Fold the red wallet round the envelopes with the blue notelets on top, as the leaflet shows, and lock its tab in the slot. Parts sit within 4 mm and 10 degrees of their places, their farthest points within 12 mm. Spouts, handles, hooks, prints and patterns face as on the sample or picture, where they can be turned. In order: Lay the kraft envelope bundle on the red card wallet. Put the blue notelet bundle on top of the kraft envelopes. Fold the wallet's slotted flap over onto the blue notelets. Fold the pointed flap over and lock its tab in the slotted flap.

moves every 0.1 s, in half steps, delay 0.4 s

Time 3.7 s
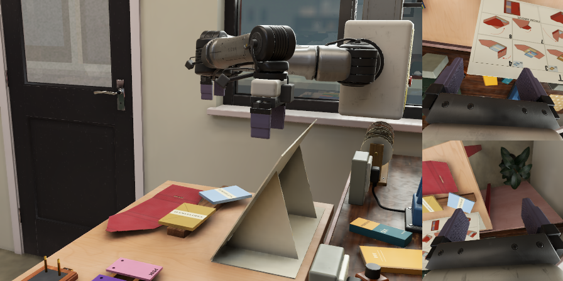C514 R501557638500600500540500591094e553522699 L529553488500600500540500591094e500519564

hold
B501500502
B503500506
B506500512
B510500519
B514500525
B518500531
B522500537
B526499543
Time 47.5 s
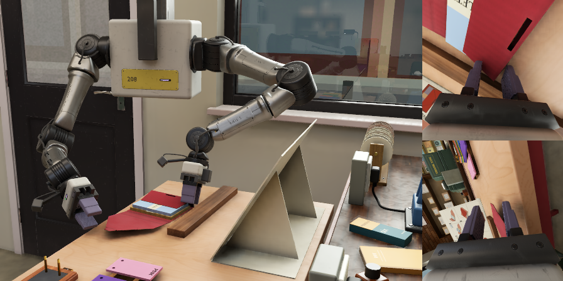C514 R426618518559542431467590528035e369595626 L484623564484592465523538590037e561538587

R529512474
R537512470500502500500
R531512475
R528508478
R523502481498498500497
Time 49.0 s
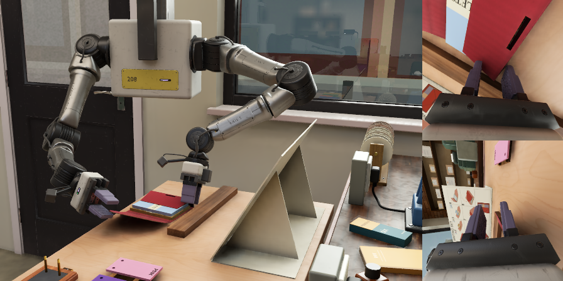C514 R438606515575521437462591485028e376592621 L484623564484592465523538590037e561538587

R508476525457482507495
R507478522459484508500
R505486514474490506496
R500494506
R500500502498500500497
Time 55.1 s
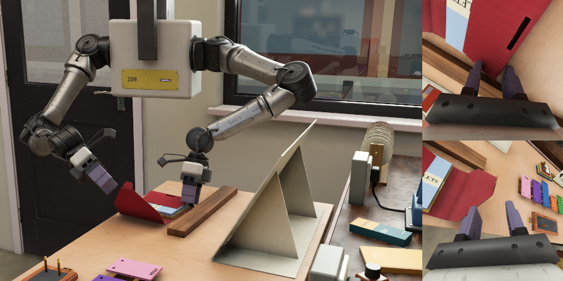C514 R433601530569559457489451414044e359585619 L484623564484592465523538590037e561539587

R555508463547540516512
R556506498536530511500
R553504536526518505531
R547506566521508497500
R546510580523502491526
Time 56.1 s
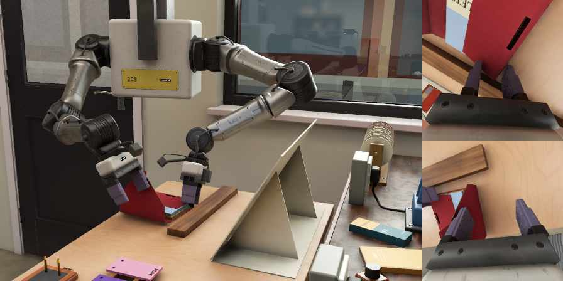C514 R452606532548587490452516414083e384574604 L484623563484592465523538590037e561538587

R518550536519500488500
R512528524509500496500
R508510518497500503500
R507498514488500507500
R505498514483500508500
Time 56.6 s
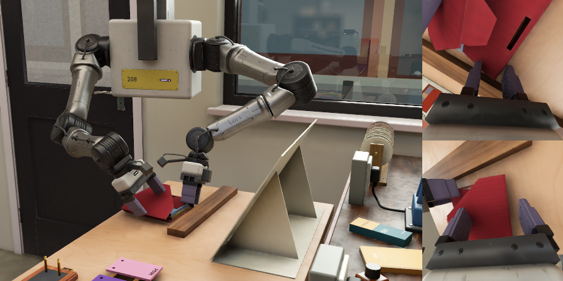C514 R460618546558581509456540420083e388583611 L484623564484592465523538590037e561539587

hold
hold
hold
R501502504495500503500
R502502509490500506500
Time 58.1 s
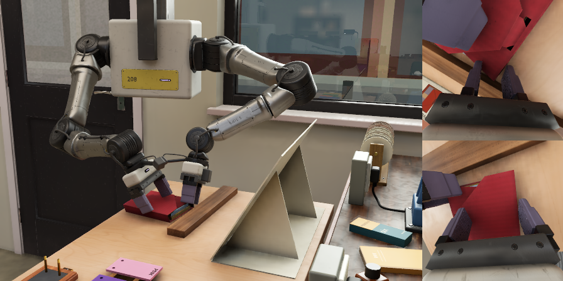C514 R463619552549587491452518414084e384588615 L484623564484592465523538590037e561538587

R504502509493500504500
R502504507491500504500
R502502507493500502500
hold
hold
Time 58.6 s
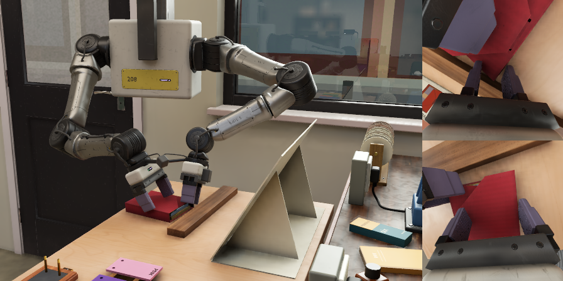C514 R464619554546588486452511413084e384589616 L484623564484592465523538590037e561538587

R492484506500500502504 L505494505502500500505
R481464510 L508474508502500500507
R465448514 L509452506
R456442518e451488498 L505440503e515460506
R448438524 L502430500
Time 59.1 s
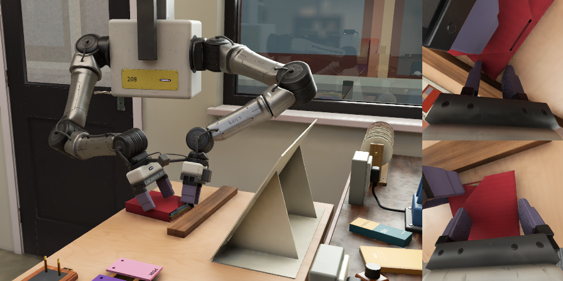C514 R463618555545588484452509413084e383589617 L484623564484592465523538590037e561538588

R448442526 L500430500
R466464520 L500456502
L500484502
hold
hold
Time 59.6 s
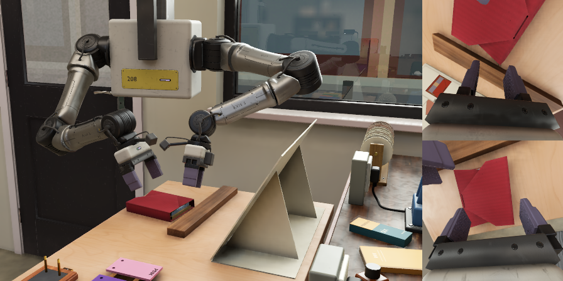C514 R452603560544588483452508413088e371587617 L485607565484593466523537590044e566529590

hold
hold
R500500498
hold
R500498498
hold
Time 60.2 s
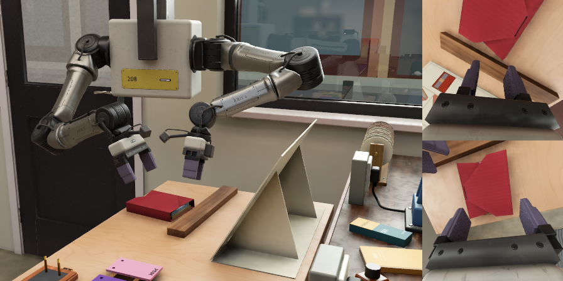C514 R450602561544588484452508413088e369587617 L485605565484593466523537590044e566528590

hold
hold
hold
hold
hold
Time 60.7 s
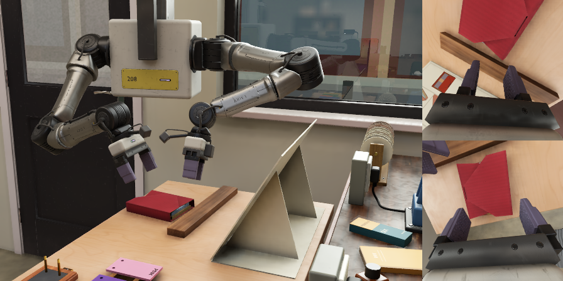C514 R451601561544588484452508413088e370586617 L485605565484593466523537590044e566528590

hold
hold
hold
hold
hold
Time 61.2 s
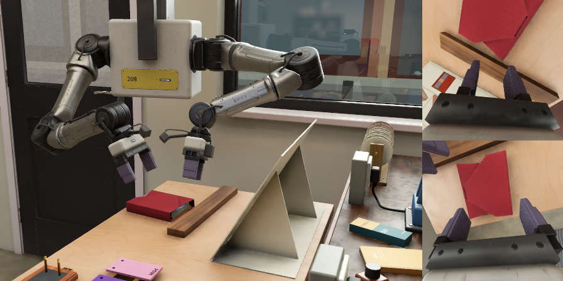C514 R451601561544588484452508413088e370586617 L485605565484593466523537590044e566528590

done
